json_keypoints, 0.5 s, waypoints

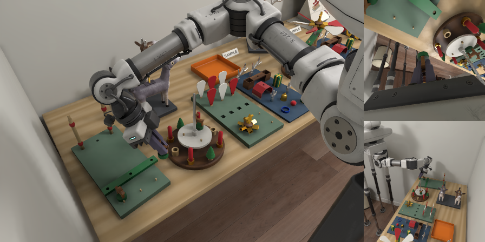R 516 282 148, -21 -45 -87, 90 -43 0, 8. Base. Camera 43 370 679, 71 -22 -67, -33 -94 -4
{"arm": {"points": [541.4, 335.3, 252.3, 503.9, 287.6, 147.9, 529.0, 275.8, 147.9]}, "base": [0.0, 0.0, 0.000]}

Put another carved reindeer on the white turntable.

{"arm": {"points": [564.5, 298.5, 274.5, 513.9, 265.3, 170.4, 527.5, 250.6, 170.3]}, "base": [0.0, 0.1, 0.000]}
